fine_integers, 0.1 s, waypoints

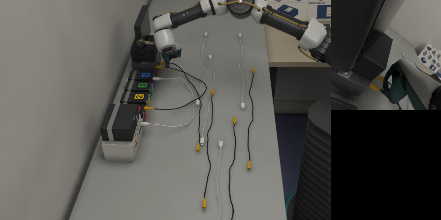R 400 -695 889, -5 -12 -99, -68 -72 12, 0, tips 17 38 107, 19 52 109, 6 45 62, -11 44 55, -22 43 50. Base. Camera 1156 601 1815, -38 -69 -62, -84 54 -8
39976,-69454,88935,28025,-11148,-19,0,1669,3839,10707,1894,5198,10867,647,4516,6161,-1054,4391,5508,-2222,4255,5008,0,0,0

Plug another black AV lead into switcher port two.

40052,-69506,88961,28020,-11144,-15,0,1983,5472,9692,2297,3698,9756,643,4519,6153,-1076,4411,5486,-2161,4236,4942,-21,6,-2
